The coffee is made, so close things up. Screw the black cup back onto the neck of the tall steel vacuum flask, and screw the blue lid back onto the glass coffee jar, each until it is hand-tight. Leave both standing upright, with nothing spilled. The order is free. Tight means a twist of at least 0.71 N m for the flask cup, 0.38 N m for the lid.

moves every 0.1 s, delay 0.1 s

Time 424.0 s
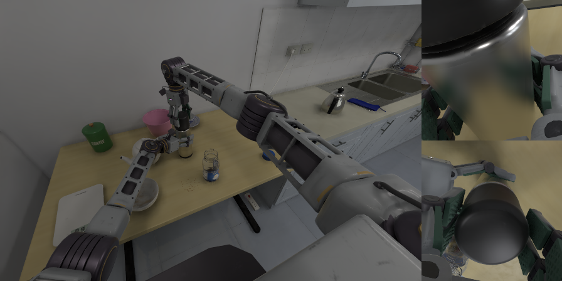C541 R463613420500600500557500582071e531562344 L464641422552531580584500446073e432609275

hold
hold
R500498497500494500500
R500498496500479500500
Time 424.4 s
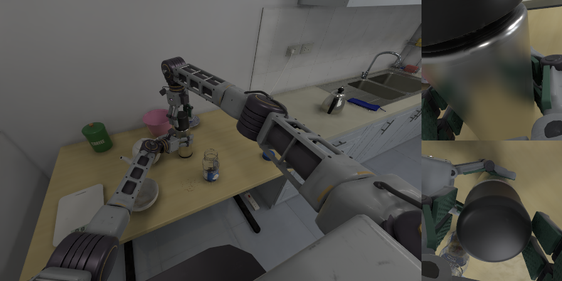C541 R463613420500600500557500582085e531562344 L463641422551531580584499446073e432608275

R499497496500465500500
R500497497500459500500
R500498497500458500500
R500498497500458499500
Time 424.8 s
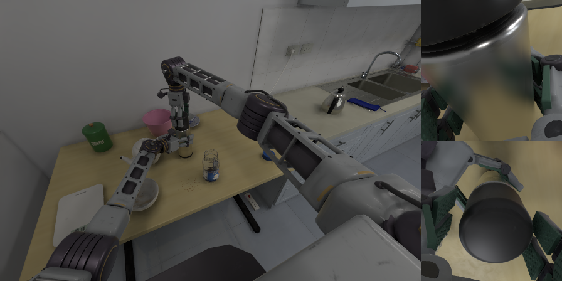C541 R463613419500600500511500599085e531561344 L463641422551531580584499446073e432608275

R500498497501458499500
R500498497501458500500
R501499497500463500500
R500498497500479500500
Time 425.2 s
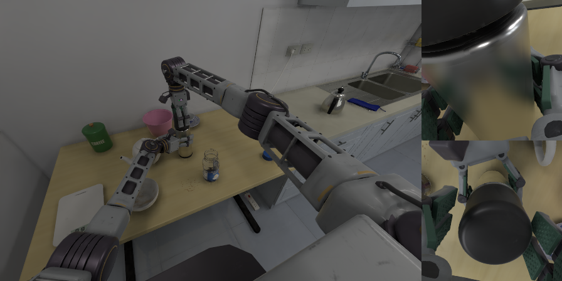C541 R463613419500600500452500588085e532561344 L463641422551531580584499446073e432609275

hold
hold
R500499498500500500469
hold
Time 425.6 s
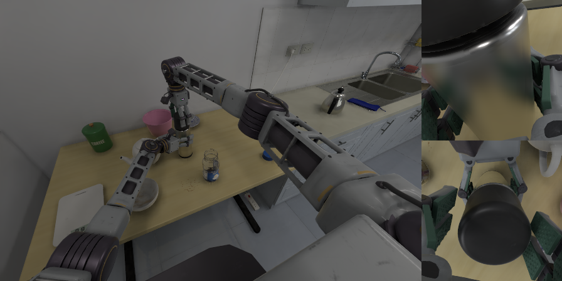C541 R463613419500600500442500581085e532561344 L463641422551531580584499446073e432609275

R500498497
hold
hold
hold
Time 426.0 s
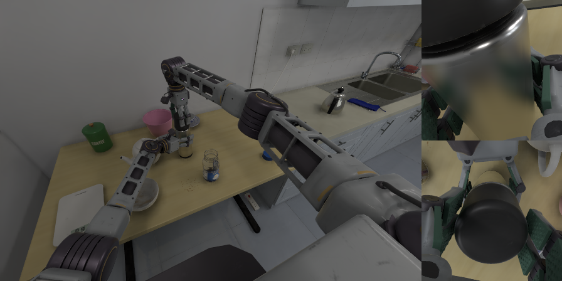C541 R463613420500600500441499581072e532560344 L464641422551531580584500446073e432609275

R501499497500502499500
R501499496500506499500
R501499497499509499500
R501499497499509500500
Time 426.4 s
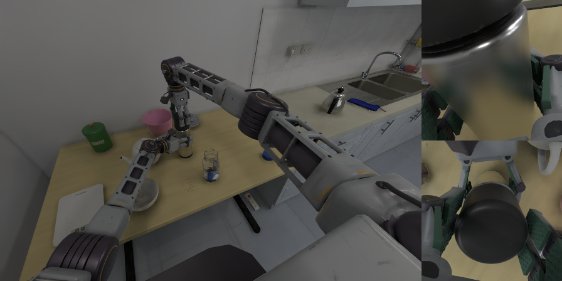C541 R463613419500600501445499584072e532561344 L464641422552531580584500445073e432609275

R501499496500508500500
R501499496500508500500
hold
hold
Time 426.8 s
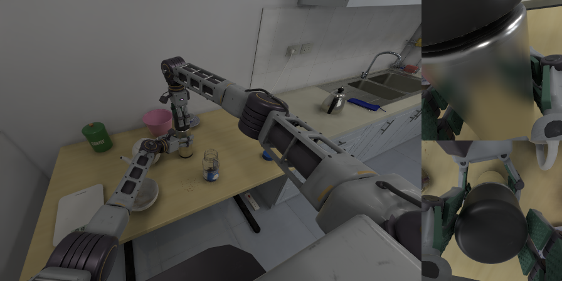C541 R463613419500600501452499587072e532561344 L464641422553531579583500444073e431608275

R500501497499507500500
R500503497499512500500
R500504497500515500500
R501505497500517500500
